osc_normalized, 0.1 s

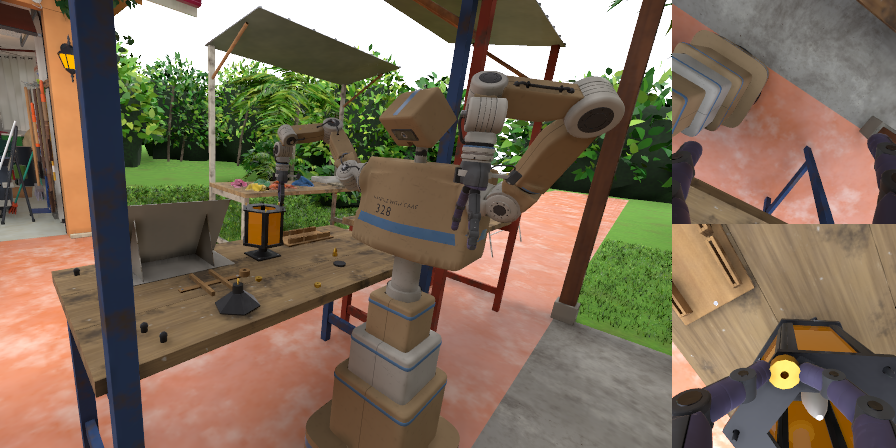R 92 -630 238, 0 0 -100, 50 86 -1, 19, tips 0 -17 145, 0 18 146. L 315 284 359, 0 0 -100, 82 57 0, 126, tips 0 75 146, 0 -74 147. Base. Camera 978 525 515, -72 -65 -24, -69 72 9

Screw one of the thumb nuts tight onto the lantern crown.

[-0.002, -0.007, 0.001, -0.002, -0.006, -0.359, 0.94, 0.000, 0.000, 0.000, 0.000, 0.000, 0.000, 0.000, 0.000, 0.000, 0.000, 0.000, 0.000, -1.00, 0.000, 0.000, 0.000, 0.000, 0.000, 0.000, 0.000, 0.000, 0.000]
